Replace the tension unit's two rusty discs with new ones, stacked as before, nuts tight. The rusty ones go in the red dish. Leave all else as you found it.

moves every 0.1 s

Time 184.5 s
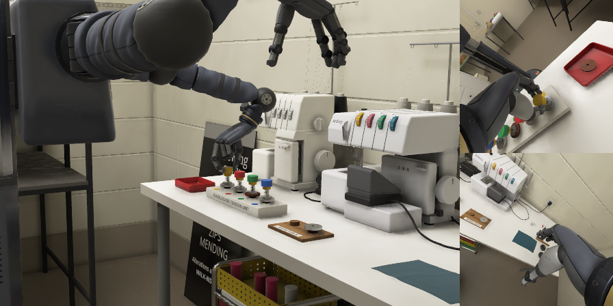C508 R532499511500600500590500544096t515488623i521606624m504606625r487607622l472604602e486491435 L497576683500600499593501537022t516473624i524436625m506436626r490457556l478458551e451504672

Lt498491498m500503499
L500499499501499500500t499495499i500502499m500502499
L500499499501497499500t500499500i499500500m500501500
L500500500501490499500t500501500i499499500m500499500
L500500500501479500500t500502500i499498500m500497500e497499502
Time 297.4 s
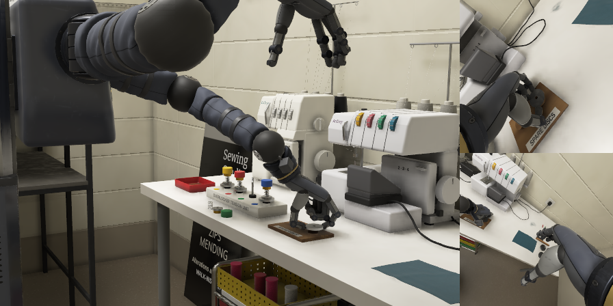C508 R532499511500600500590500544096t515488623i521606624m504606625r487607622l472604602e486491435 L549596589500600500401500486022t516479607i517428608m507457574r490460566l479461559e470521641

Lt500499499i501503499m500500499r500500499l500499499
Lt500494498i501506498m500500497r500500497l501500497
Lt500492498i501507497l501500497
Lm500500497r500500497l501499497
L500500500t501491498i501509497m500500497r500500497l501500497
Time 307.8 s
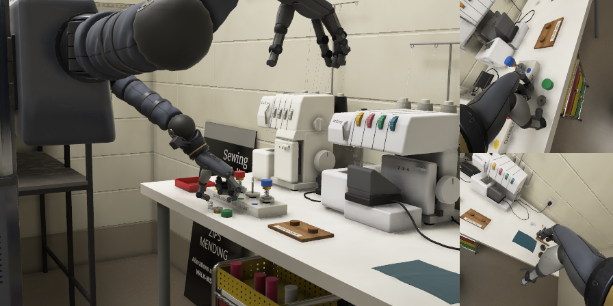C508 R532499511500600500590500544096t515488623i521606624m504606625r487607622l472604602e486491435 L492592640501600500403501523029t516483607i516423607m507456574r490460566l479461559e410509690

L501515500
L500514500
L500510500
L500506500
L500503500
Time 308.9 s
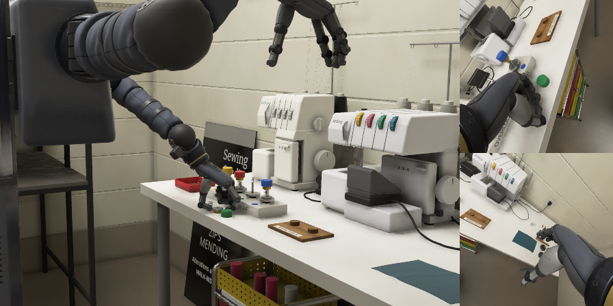C508 R532499511500600500590500544096t515488623i521606624m504606625r487607622l472604602e486491435 L492599640501600500403501523022t517479607i517427607m507456574r490460566l479461559e411513689

Li500505500
Li500505500
Lt501498500i501505500
Lt501497500i501505500
Lt501496500i501505500
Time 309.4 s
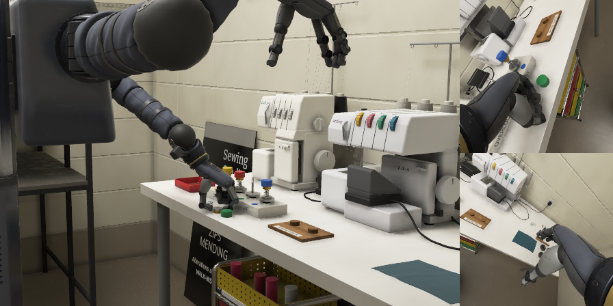C508 R532499511500600500590500544096t515488623i521606624m504606625r487607622l472604602e486491435 L492599640500600500403501523015t517475607i518435608m507456574r490460566l479461559e411513689

Lt500496500i500505500
Lt500500499i500501499
Lt500497498i501504498m500500498r500500498l500500499
Lt500493497i501507496m500500497r500500497l500500497
Lt500492497m500500497
Lt500492497i501509496m500500497r500500497l501499497
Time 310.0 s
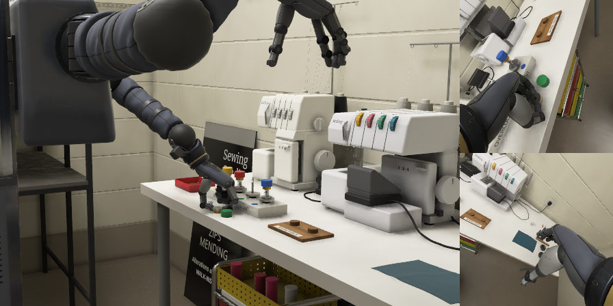C508 R532499511500600500590500544096t515488623i521606624m504606625r487607622l472604602e486491435 L492599640501600500403501523011t517473606i518437607m507456572r490460564l479461557e411513689

Lm500500497r500500497
Li502510496m500500497l501499498
Lm500500497r500500497l500500498
hold
Lm500500497r500499497l500500498
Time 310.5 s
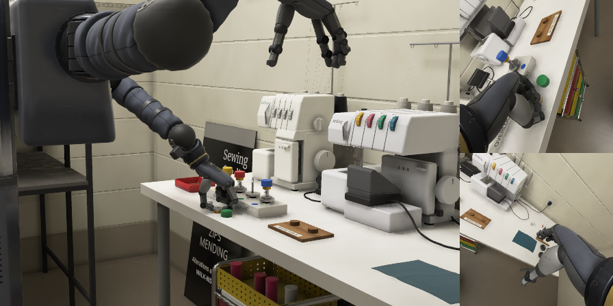C508 R532499511500600500590500544096t515488623i521606624m504606625r487607622l472604602e486491435 L492599640500600500403501523010t517471606i518436608m507456567r490460560l479460554e411513689

L500497500
L500494500m500500497r500499498l500499498
L500488500e501490502
L500482500
L500474500m500499499r500499499
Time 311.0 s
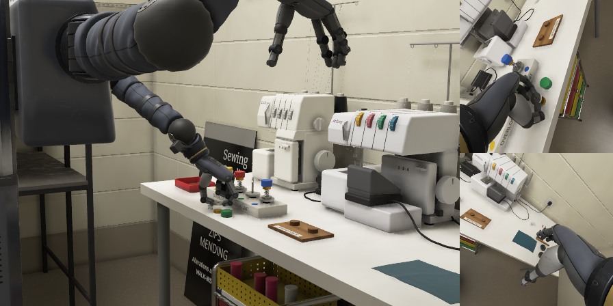C508 R532499511500600500590500544096t515488623i521606624m504606625r487607622l472604602e486491435 L492594640501600500403501523010t517471606i518436608m507456563r490459557l478459551e411509690

L501467501500499501500
L506460504500497501500
L513457507500495500500t501494497r499499499
L522465512500490500500
L530477516500486500500e517488498
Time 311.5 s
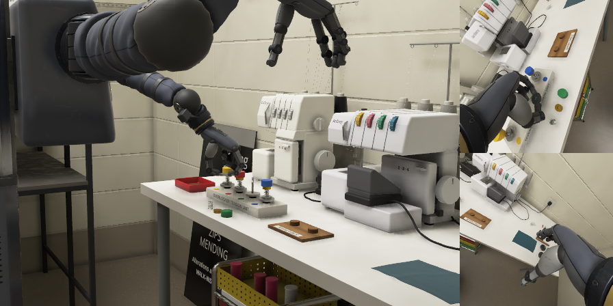C508 R532499511500600500590500544096t515488623i521606624m504606625r487607622l472604602e486491435 L498574643500600500401500514011t518471607i518437608m507455563r490458556l478459551e411500691

L534489519500485500500e522495496
L534497520500485500500e522502495
L528505517500487500500e521506494
L522510512500490500500e519506494
L513513507501494500500
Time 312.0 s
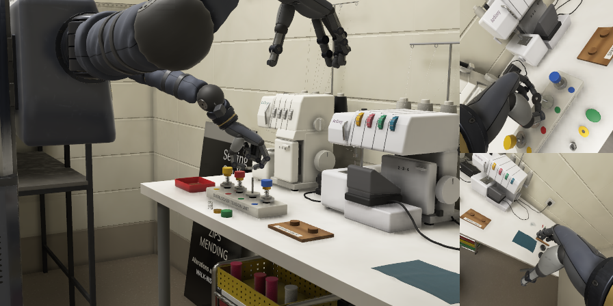C508 R532499511500600500590500544096t515488623i521606624m504606625r487607622l472604602e486491435 L512573652500600499400500491011t518471607i518437608m507455563r490458556l478459551e422500688

L505513503501497500500
L501509501
L500505501
L500502500500500499500
L500501500
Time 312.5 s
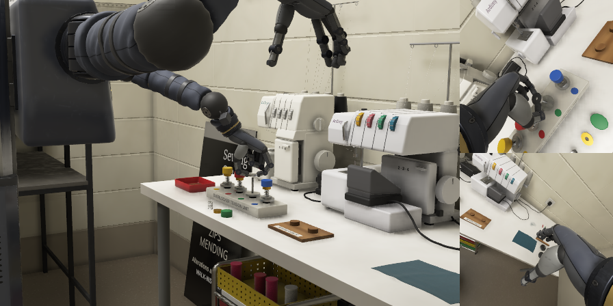C508 R532499511500600500590500544096t515488623i521606624m504606625r487607622l472604602e486491435 L515578654500600500401500487011t518471607i518437608m507455563r490458556l478459551e424503687

hold
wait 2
L500501501
L500502502
L500503501
L500503501
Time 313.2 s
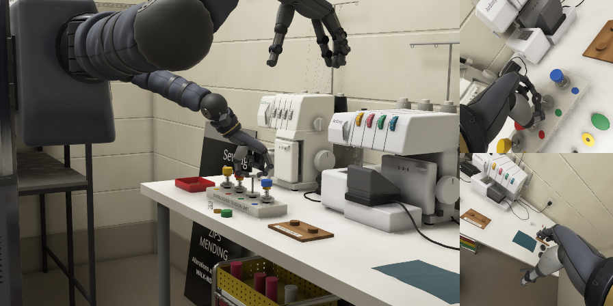C508 R532499511500600500590500544096t515488623i521606624m504606625r487607622l472604602e486491435 L515578654500600500401500487011t518471607i518437608m507455563r490458556l478459551e423503687

L500503500
L500503500
L500503500
L500503500
hold
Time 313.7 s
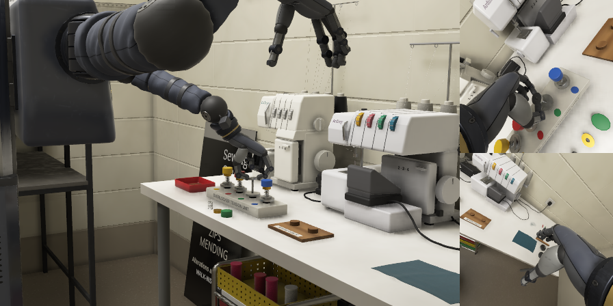C508 R532499511500600500590500544096t515488623i521606624m504606625r487607622l472604602e486491435 L515580654500600500401500487011t518472607i518437608m507455563r490458556l478459551e424504687

hold
hold
Lt499497499i500505498
Lt501500500i500501500
L500502500t500502500i500499500
L500505500
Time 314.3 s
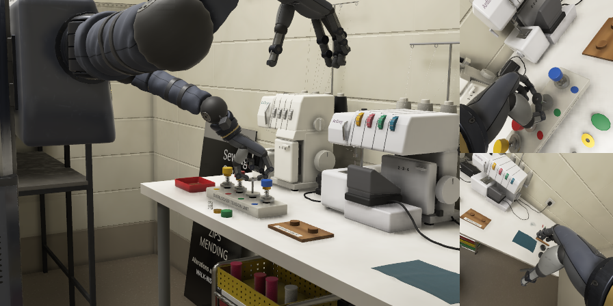C508 R532499511500600500590500544096t515488623i521606624m504606625r487607622l472604602e486491435 L515581654500600500401500487012t519473607i518436608m507455563r490458556l478459551e424505687

L500510500
L500514500i500499500
L500515500
L500514500t500499500i500499500m500501502r500501502l500501502
L500510500m500501506r500501504l500501503
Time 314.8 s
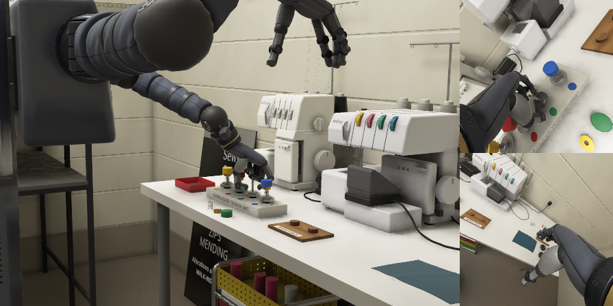C508 R532499511500600500590500544096t515488623i521606624m504606625r487607622l472604602e486491435 L515587654500600500401500487014t518474607i518435608m507455563r490458556l478459551e425508686

L500506500t499499500m500500507r500502507
L500503500m500500506l501501505
L500501500m500500505r500501504
Lt499499499l501501504
Lr500500501
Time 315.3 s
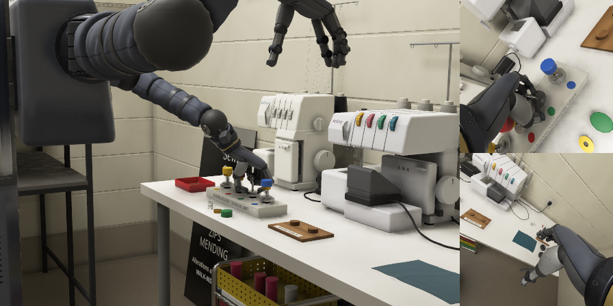C508 R532499511500600500590500544096t515488623i521606624m504606625r487607622l472604602e486491435 L515589654500600500401500487013t518473607i518434608m507456572r490460564l479461558e425509686

Ll500500501
Lt500499500i499500500
hold
Lt499505500i498493500r500500501
Lt499506500i498492500m500500501
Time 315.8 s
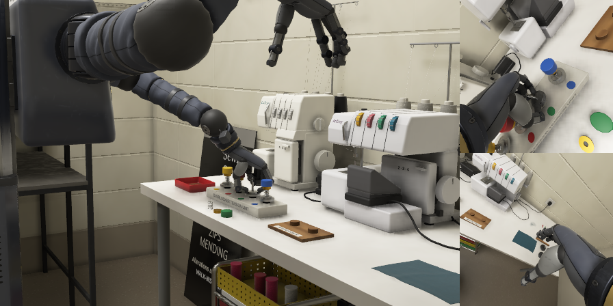C508 R532499511500600500590500544096t515488623i521606624m504606625r487607622l472604602e486491435 L515589654500600500401500487014t517473607i517433608m507456573r490460564l478461559e425509686

Lt500506500i499492500r500500501l501500501
Lt500502500i499498500r500500501
L500498500i500501500
L500494500t500499500i500502500
L500488500i500502500e499491502
